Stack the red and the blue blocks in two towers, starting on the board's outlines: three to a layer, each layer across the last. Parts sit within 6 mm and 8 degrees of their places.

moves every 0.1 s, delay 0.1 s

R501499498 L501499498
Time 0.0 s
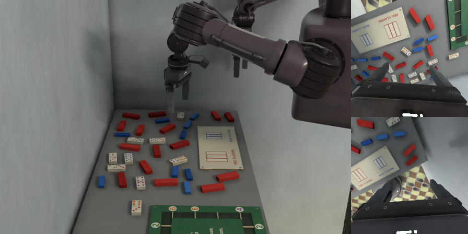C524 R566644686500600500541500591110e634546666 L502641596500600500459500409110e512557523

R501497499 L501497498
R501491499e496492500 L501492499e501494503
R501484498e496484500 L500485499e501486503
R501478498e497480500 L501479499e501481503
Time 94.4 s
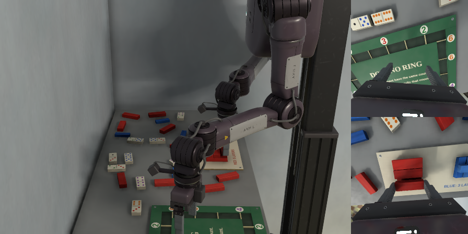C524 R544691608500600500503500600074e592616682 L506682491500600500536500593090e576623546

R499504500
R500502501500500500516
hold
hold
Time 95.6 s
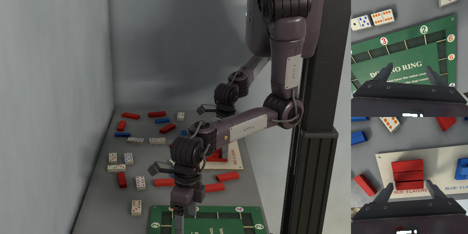C524 R543690608500600500503500600090e592617682 L506682491500600500536500593090e576623546

R479487487
R469492480500501500500
R461496476
R457499473500501500500
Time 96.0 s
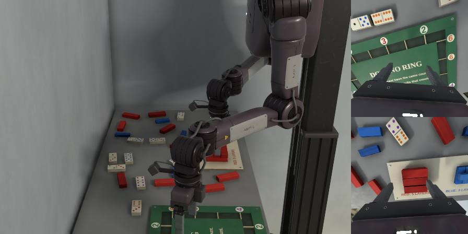C524 R534685603500600500504500600090e588620674 L506682491500600500536500593090e576624546

R455503472
R456505472499501501500
R458507474499501501500
R461509477
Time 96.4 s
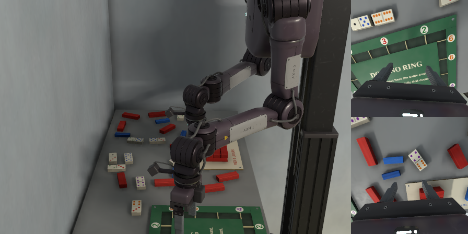C524 R514687591500600500505500600067e575624656 L506682491500600500536500593090e576623546

R472508483500501500500
R482505489
R492502495
R498500499
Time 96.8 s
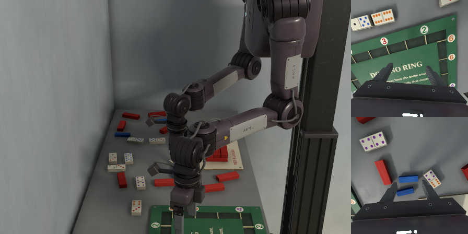C524 R499691582501600500507499600067e564622644 L506683491500600500536500593090e576623546

hold
hold
hold
R500503501
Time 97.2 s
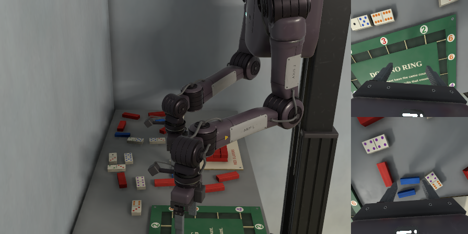C524 R499691582500600500507500600067e563622644 L506682491500600500536500593090e576623546

R500507502
R500510502
R500511501
R500510501
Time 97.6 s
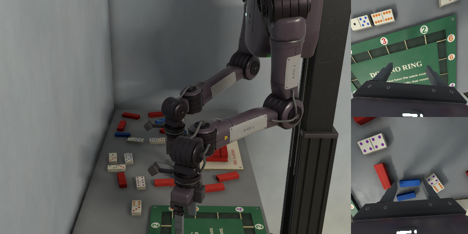C524 R499694582500600500507500600067e563622644 L506682491500600500536500593090e576623546

R501508501500500501491e496500501
R501504500e496500502
R501502501499500500460
R501500501499500500460
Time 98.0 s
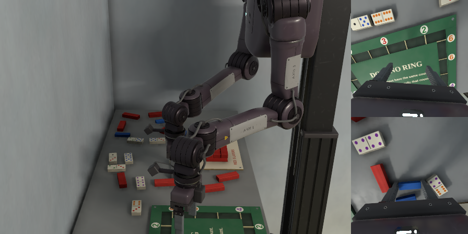C524 R499697582500600500507500600059e562622644 L506682491500600500536500593090e576624546

R501500501500500500490
R501496501500500500490
R501490502500500500490
R503480507
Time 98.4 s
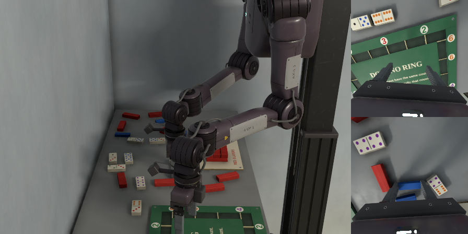C524 R499695582500600500507500600059e563622644 L506683491500600500536500593090e576624546

R507473513
R513475525
R518482538
R522491548500499500500
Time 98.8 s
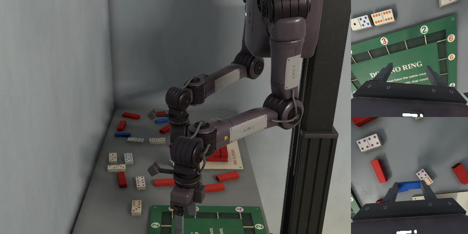C524 R503686590499600500507500600059e568623650 L506682491500600500536500593090e576624546

R524496553
R525499554
R526501554501499500500
R525502554
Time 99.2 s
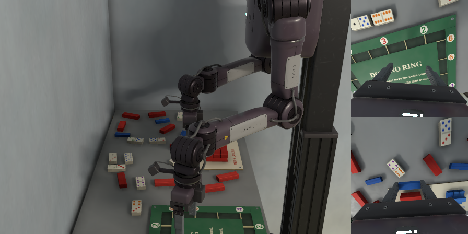C524 R515684616499600500505500600059e591621666 L506682491500600500536500593090e576624546

R525503554
R525505553500499500500
R524506552
R521505545
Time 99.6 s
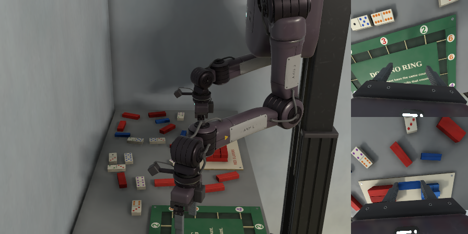C524 R526686640500600499504501600059e611613667 L506682491500600500536500593090e576624546

R517504536
R511503523501499500500
R506501511
R502500504
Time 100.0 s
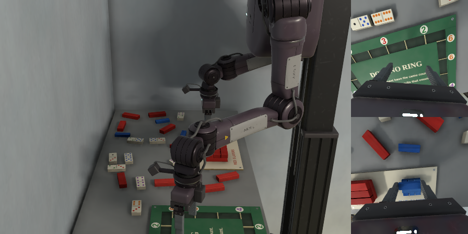C524 R531688651499600500503500600059e618609663 L506682491500600500536500593090e576624546

R501500501
hold
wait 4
R500500499
hold
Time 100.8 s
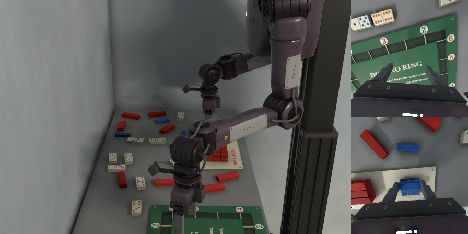C524 R531688651500600500503500600059e618609663 L506682491500600500536500593090e576624546

hold
hold
R501502501
R501505501
R501508501
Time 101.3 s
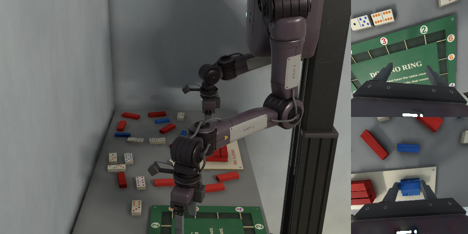C524 R531688651500600500503500600059e617609663 L506682491500600500536500593090e576624546

R502509500
R502508500
R502506501
R502503500
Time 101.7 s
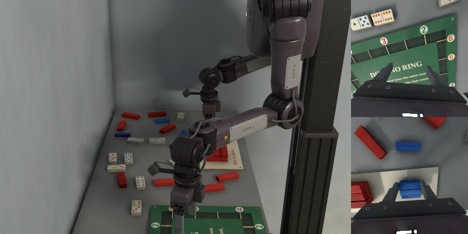C524 R532692651500600500503500600059e617610665 L506682491500600500536500593090e576624546

R502501500500500500516
hold
hold
R501501500
